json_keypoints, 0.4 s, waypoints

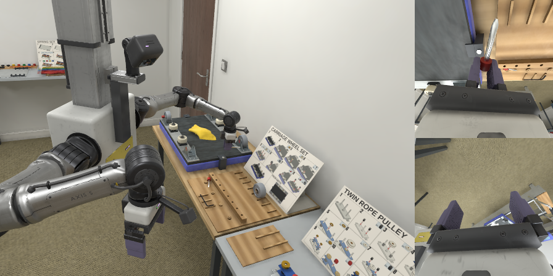R 407 -449 438, 0 0 -100, 0 -100 0, 94. L 442 529 149, -4 2 -100, 36 -93 -3, 17. Base. Camera 617 -883 932, -18 87 -46, 97 24 7
{"right": {"points": [406.4, -448.5, 558.2, 406.5, -391.5, 438.2, 406.6, -505.5, 438.2]}, "left": {"points": [446.9, 526.8, 268.5, 449.0, 511.9, 148.0, 435.4, 546.5, 149.2]}, "base": [0.0, 0.0, 0.000]}

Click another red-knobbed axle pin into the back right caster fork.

{"right": {"points": [406.6, -448.5, 557.5, 406.5, -391.6, 437.5, 406.6, -505.6, 437.6]}, "left": {"points": [428.9, 628.1, 278.6, 433.8, 620.3, 158.5, 422.4, 637.1, 158.6]}, "base": [0.0, 0.0, -0.001]}
